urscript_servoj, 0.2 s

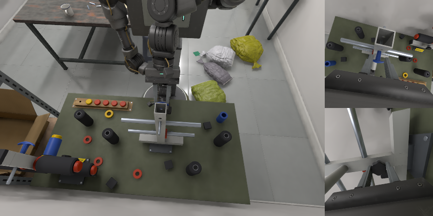R joints 9 -6 -62 78 62 -3 -89, 539 6 115, 100 0 0, 0 -7 -100, 38. L joints 127 -2 -112 106 -67 2 16, 541 6 399, 49 0 -87, 0 -100 0, 32. Torso joints 836. Base. Camera 824 27 884, -45 -3 -89, -7 100 0
servoj([0.1524, -0.1037, -1.0756, 1.3562, 1.0760, -0.0506, -1.5512]) # right
rq_move(166) # right
servoj([2.2142, -0.0265, -1.9468, 1.8424, -1.1694, 0.0265, 0.2796]) # left
rq_move(181) # left
set_torso([0.836])
set_base([0.000, 0.000, 0.0000])

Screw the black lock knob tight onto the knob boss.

servoj([0.1147, -0.1243, -1.0065, 1.3653, 1.0166, 0.0034, -1.1070]) # right
rq_move(254) # right
servoj([2.2140, -0.0272, -1.9469, 1.8409, -1.1694, 0.0271, 0.2787]) # left
set_base([0.000, 0.000, -0.0004])
